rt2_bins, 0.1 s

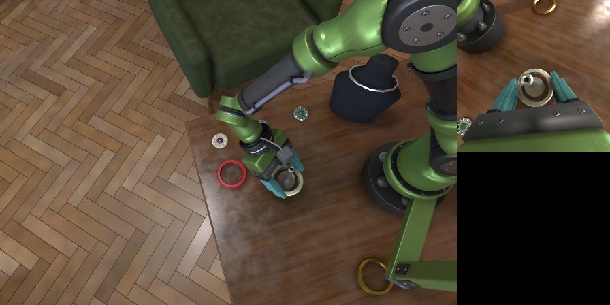R 232 135 55, -64 8 -76, 12 99 0, 66. Camera 230 342 675, 23 -30 -93, -88 -48 -6

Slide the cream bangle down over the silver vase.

0 127 129 120 128 128 128 119
